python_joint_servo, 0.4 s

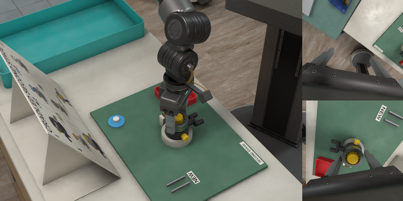R joints 108 2 -115 78 -70 23 66, 573 -57 76, 0 0 -100, 98 18 0, 69. L joints 138 33 -133 94 -75 37 141, 532 343 239, 0 0 -100, 0 -100 0, 110. Torso joints 624. Camera 1307 438 1024, -56 -44 -70, -59 80 -3
right.servo_j([1.892, 0.041, -2.000, 1.369, -1.224, 0.393, 1.145])
right.gripper.move(0.069)
left.servo_j([2.407, 0.580, -2.327, 1.648, -1.303, 0.652, 2.462])
left.gripper.move(0.110)
torso.move(0.624)

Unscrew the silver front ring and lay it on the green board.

right.servo_j([1.886, 0.041, -1.984, 1.365, -1.244, 0.385, 2.066])
left.servo_j([2.409, 0.580, -2.327, 1.647, -1.304, 0.653, 2.461])
